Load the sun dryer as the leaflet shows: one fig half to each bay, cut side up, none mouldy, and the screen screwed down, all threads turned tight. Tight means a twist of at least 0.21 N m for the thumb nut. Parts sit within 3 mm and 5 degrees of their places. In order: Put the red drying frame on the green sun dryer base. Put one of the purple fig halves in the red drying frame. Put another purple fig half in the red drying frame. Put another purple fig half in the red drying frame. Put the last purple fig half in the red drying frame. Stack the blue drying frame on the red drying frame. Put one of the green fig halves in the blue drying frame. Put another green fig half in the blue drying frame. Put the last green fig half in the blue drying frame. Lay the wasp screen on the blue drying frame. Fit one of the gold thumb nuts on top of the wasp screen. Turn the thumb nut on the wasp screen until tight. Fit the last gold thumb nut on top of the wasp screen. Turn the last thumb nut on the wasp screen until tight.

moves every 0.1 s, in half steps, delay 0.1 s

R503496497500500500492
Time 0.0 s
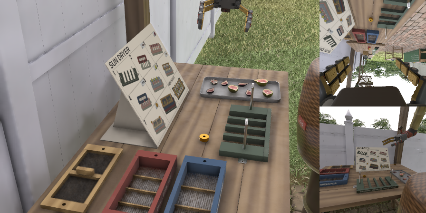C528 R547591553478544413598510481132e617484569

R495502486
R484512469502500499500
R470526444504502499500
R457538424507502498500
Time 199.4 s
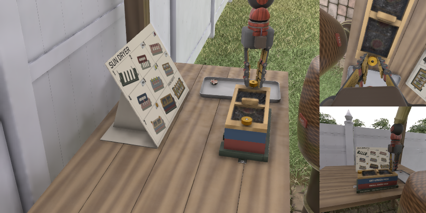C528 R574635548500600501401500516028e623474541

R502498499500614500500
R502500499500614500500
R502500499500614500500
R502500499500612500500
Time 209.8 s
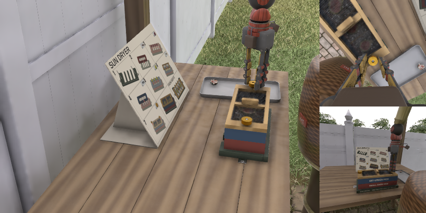C528 R574636548500600501421500561036e624476541

R502496501500384500500
R502496501500384500500
R502498501500384500500
R502498501500384500500
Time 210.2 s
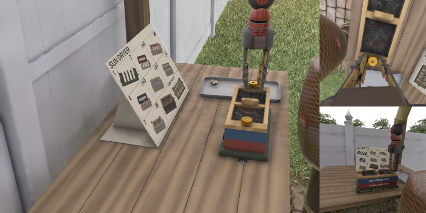C528 R574636548500600500401500483036e624476541

R502498501500384500488
R502496501498384499500
R502496501498390499500
R501498502500430500500
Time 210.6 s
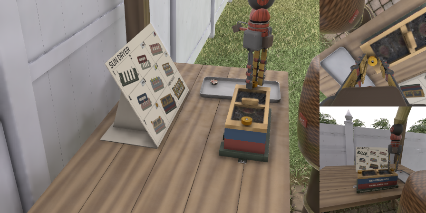C528 R574636548500600500446501416036e624475541

R501498502499472502500
hold
R504498501500500500500
R504496501500500500494
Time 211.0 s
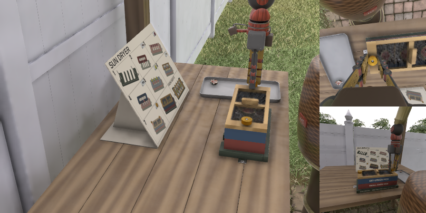C528 R574636548500600500466500406028e624476541

hold
hold
R504496501500548500500
R504496501500594500500
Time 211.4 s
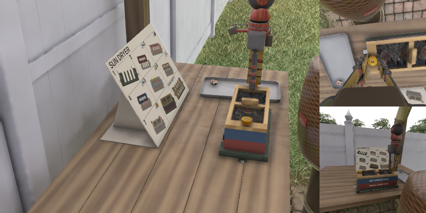C528 R574636548500600500455500410028e624475541

R504498501500616500500
R504498501500618500500
R504496501500618500500
R504496501501618498500
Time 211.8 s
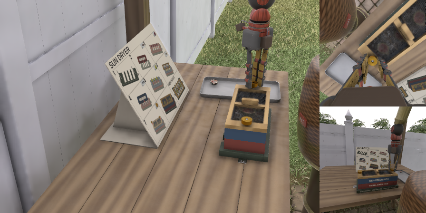C528 R574636548499600500407500462028e625475541

R504496499500618500500
R504496499500618500500
R502496499500618500500
R502496499500618500500
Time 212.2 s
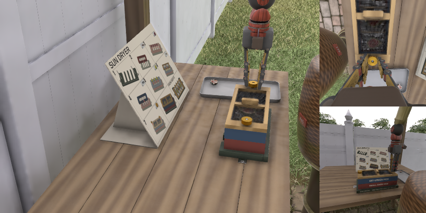C528 R574636549500600501410499543028e624476541

R502496499500618500500
R502496499500618500500
R502496499500618500500
R502496499499618502500
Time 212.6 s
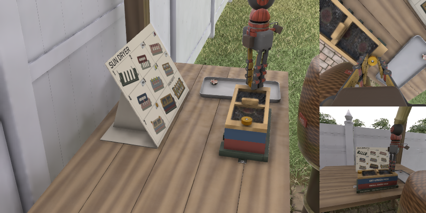C528 R574636549500600501472499596028e624476541

R502496499499618502500
R502496499500618500500
R502496501500618500500
R502496501500618500500
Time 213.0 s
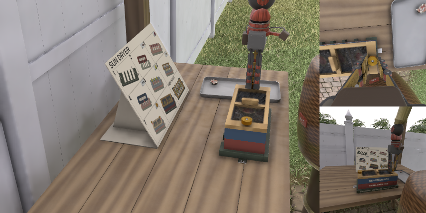C528 R574636548500600500552500585028e624476541

R502496501500618500500
R502496501500618500500
R502496501502618501500
R502496501502618501500
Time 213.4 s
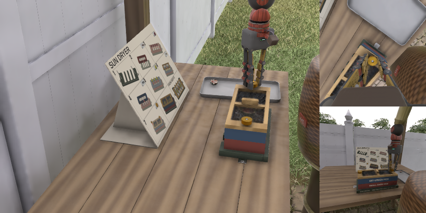C528 R574636548500600500598500518028e625476541

R502496501500616500500
R502496501500616500500
R502496501500618500500
R502496501500618500510
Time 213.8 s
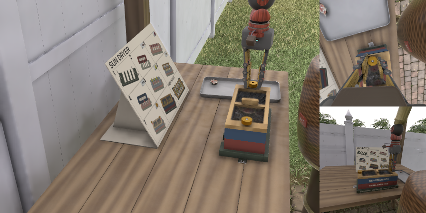C528 R574636548500600501579500439028e624476541

R502496501500616500508
R502496501500602500500
R504496501500524500500
R504496501500440500500
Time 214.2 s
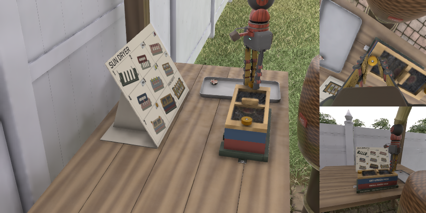C528 R574636548500600500517500402033e625476541

R502498501500394500500
R500498500500384500500
R499498502500382500500
R501498502500384500500
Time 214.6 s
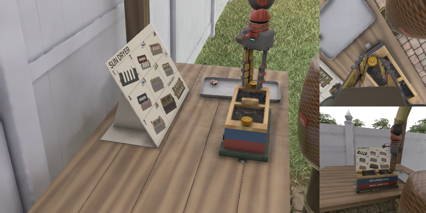C528 R574636548500600501579500438036e624476540

R504498501498384499500
R504496501498384499500
R502496501500384500500
R502498501500384500500
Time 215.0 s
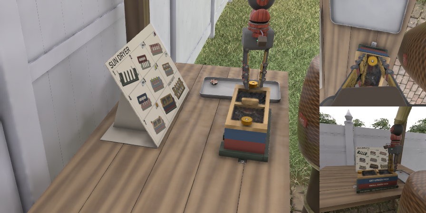C528 R574636548500600500599500517036e625476541

R502498501500382500500
R501498502498384499500
R501496502498384499500
R502496501500384500500
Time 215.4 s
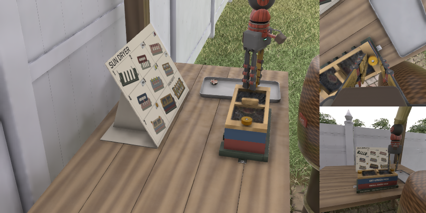C528 R574636548500600500554500584036e624476541

R502496501500384500500
R502498501500384500500
R501498502500384500500
R502498501500382500500
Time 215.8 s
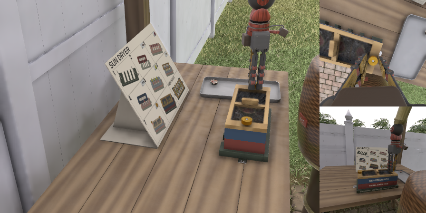C528 R574636548500600501474499597036e624476541

R502498501500382500500
R502498501498384499500
R504498501498384499500
R502496501500384500500
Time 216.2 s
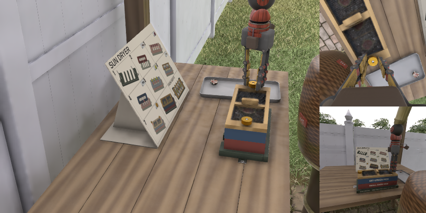C528 R574636548500600500411500546036e624476541

R502496501500384500500
R502496501500384500500
R501498502500384500500
R502498501500384500488
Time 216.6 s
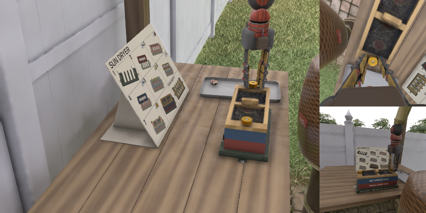C528 R574636548500600501406500465036e624476540

R502498501498384499500
R502498501498390499500
R501498502500430500500
R502498501499472502500
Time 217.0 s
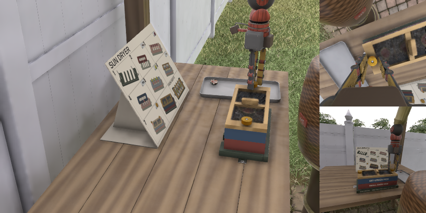C528 R574636548500600500459501409030e624476541

R502496501
hold
R504496501500502500495
hold
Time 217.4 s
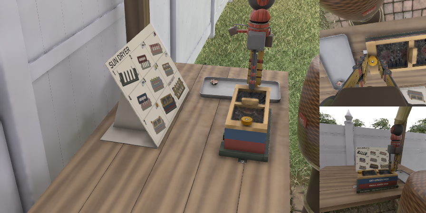C528 R574636548500600500463500407028e624476541

hold
R504496501500546500500
R504496501500592500500
R504496501500616500500
R504496501500618500500
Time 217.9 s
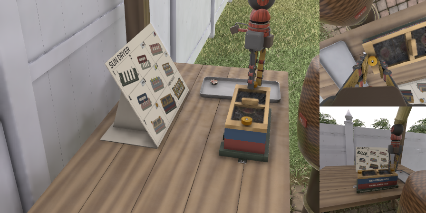C528 R574636548500600500429500429028e625476541

R504496499500618500500
R504496499500616500500
R504496499500618500500
R504496499500618500500
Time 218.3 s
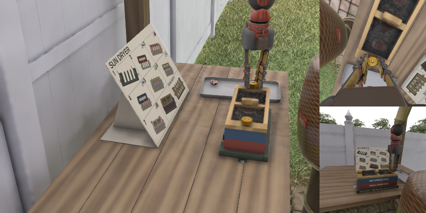C528 R574636548500600501400500504028e625476540

R504496499500618500500
R504496499500618500500
R504496499500618500500
R504496499500618500500
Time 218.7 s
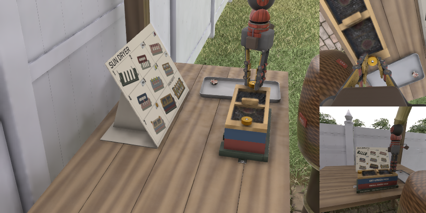C528 R574636549500600501436499577028e625476541

R502496499500618500500
R502496499499618502500
R502496499499618502500
R502496499500618500500
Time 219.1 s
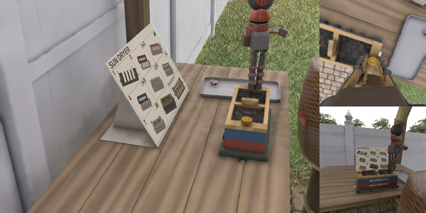C528 R574637549500600501514500599028e625476541

R502496499500618500500
R502496499500618500500
R502496499500618500500
R502496499500616500500
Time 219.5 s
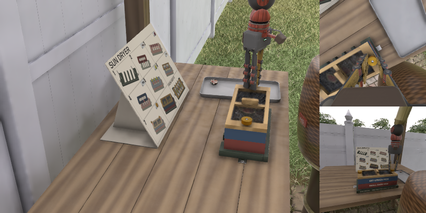C528 R574637548500600500583500556028e625476541

R502496499500616500500
R501496498500618500500
R501496498500618500500
R502496499500618500500
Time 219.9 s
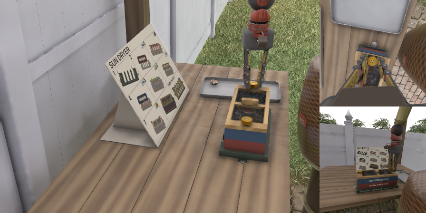C528 R574637548500600500597500477028e625476541

R502496501500618500500
R502496501500618500510
R502496501502616501508
R502496501502600501500
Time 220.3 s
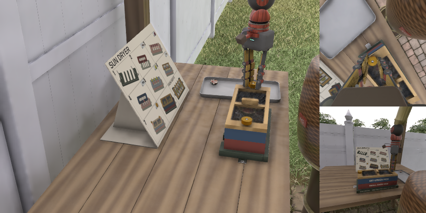C528 R574637548500600500548500412028e625476541

R502496501500526500500
R502496501500444500500
R502498501500398500500
R502498501500388500500
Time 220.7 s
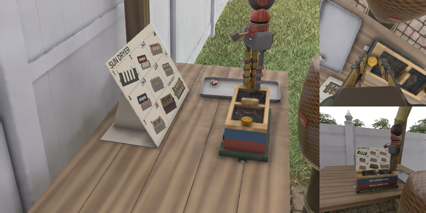C528 R574636548500600501546501411036e625476540

R501498502498388499500
R501498502498388499500
R502498501500390500500
R502498501500390500500
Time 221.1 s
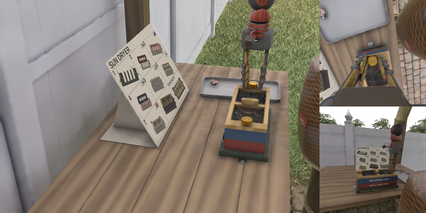C528 R574637548500600500596500471036e625476541

R502496501500388500500
R501496502498388499500
R502496501498388499500
R502498501500390500500
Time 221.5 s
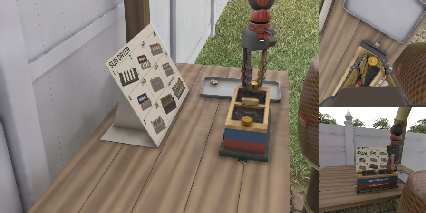C528 R574636548500600500588500548036e625476541

R502498501500390500500
R502498501500390500500
R501498502500388500500
R501498502500388500500
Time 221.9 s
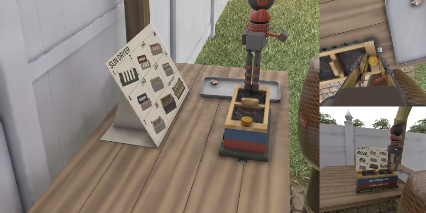C528 R574637548500600501527499596036e625476541

R502496501500388500500
R502496501498390499500
R502496501498390499500
R501498502500388500480
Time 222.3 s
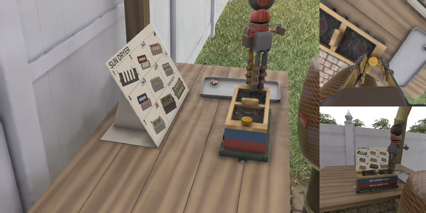C528 R574636548500600500450500587036e624476541

R502498501500388500500
R502498501500396500500
R502498501500434500500
R502498501500474500500
